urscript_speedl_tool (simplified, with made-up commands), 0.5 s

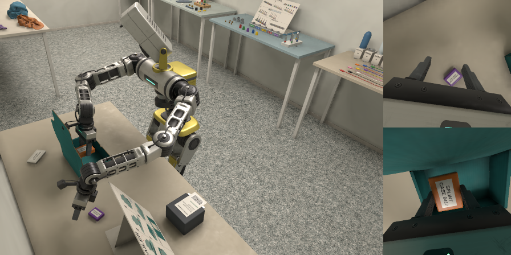R -436 913 1042, -13 99 -11, -66 0 75, 57. L -372 942 729, -34 94 0, 2 0 100, 72. Base. Camera 1030, 4 58 81, 100 -7 0

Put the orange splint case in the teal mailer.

right: speedl(in_tool([0.003, -0.032, 0.002, -0.01, 0.00, 0.05]), a=5)
right: rq_move(131)
left: speedl(in_tool([0.000, 0.000, 0.000, 0.00, 0.00, 0.00]), a=5)
left: rq_move(89)
set_base([0.000, 0.000, 0.000])
